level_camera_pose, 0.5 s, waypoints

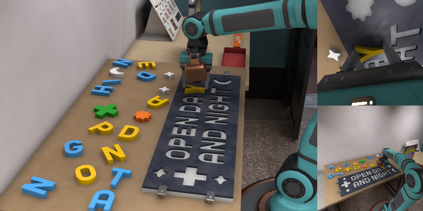R 132 678 1432, 0 100 0, 98 -1 -17, 69. Base. Camera 718, 0 47 88, 100 0 0
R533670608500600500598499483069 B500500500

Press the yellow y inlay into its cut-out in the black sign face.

R533672608500600500598500481059
